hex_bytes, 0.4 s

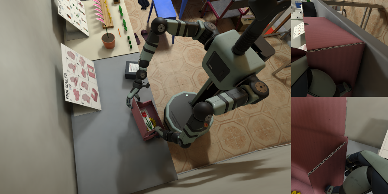R -22 1022 398, 28 71 -64, -91 0 -41, 37, tips 11 17 105, 17 66 105, 4 68 105, -11 72 102. L 96 1139 230, -56 78 -29, 42 -3 -91, 3, tips 13 -26 103, 17 -42 104, 3 -42 104, -10 -43 103. Base. Camera 1161, 4 91 41, 100 -4 0

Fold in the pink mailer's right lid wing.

85B85287A7F68177EE9EE7F97E77FE7FF7B68008017B48018007B6800800800800800800800FFF800800800800800800800800800800800800800800800
